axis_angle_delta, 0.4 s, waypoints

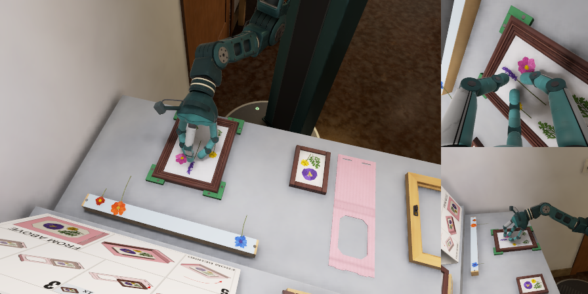R 528 213 34, 40 33 -86, -65 -56 -52, 22, tips 0 -19 152, 17 10 153, -18 10 152. Base. Camera 714 601 714, -31 -45 -84, -82 57 0

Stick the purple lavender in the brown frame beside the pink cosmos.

position: 2.6 1.3 0.1; rotation: -0.53 -0.16 0.83 14.5; gripper: 2.2; index: 0.0 0.0 0.0; middle: 0.0 0.0 0.0
base: 0.0 0.0 0.0
